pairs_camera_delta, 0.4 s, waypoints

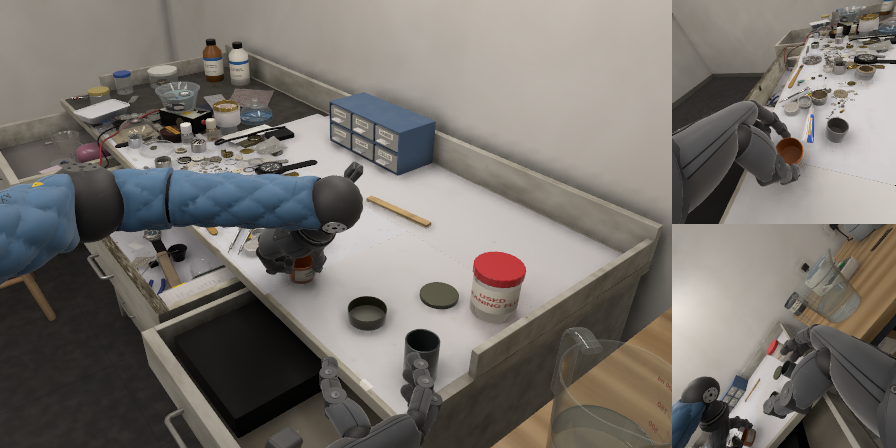R 39 154 613, -8 -52 85, 99 7 13, 72, tips 17 2 124, 28 91 125, 6 90 124, -17 91 121. L -60 61 931, 19 58 80, 95 11 -30, 25, tips 17 -17 124, 26 -73 125, 6 -44 75, -13 -40 67. Camera 567, -1 -85 -52

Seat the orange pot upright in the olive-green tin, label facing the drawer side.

R: grip=+1 thumb thumb_x=+0 thumb_y=+0 thumb_z=+0 index index_x=+0 index_y=+0 index_z=+0 middle middle_x=+0 middle_y=+0 middle_z=+0 ring ring_x=+0 ring_y=+0 ring_z=+0 | L: position x=+1 y=+0 z=-1 grip=-15 thumb thumb_x=+1 thumb_y=-7 thumb_z=-1 index index_x=-1 index_y=+10 index_z=-2 middle middle_x=+0 middle_y=+0 middle_z=-3 ring ring_x=+0 ring_y=+0 ring_z=-3
